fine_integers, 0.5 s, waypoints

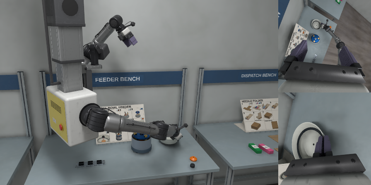R 766 -166 84, 66 27 -70, 4 -94 -33, 3. L 470 45 803, 50 -32 -80, -27 -94 20, 94. Base. Camera -470 -1156 922, 62 73 -29, 77 -64 2
76623,-16633,8376,-26308,1147,-9967,322,46957,4546,80311,27320,-2947,8143,9400,0,0,0

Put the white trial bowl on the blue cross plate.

65661,-13158,22892,-25824,-545,-9368,27,46965,4526,80313,27320,-2946,8143,9400,3,-1,0
